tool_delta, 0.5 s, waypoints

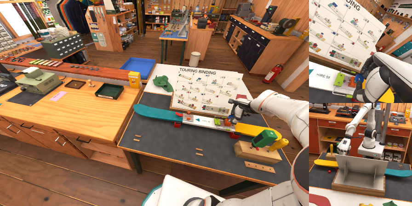R 485 558 432, -1 100 0, 47 0 88, 15, tips 25 41 154, 24 92 157, 9 64 90, -14 61 80, -31 59 73. Base. Camera 700, 0 70 71, 100 0 0

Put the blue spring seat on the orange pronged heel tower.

R500499511500500500485t500503498i500497499m500499504r500499504l501499503 B500500500
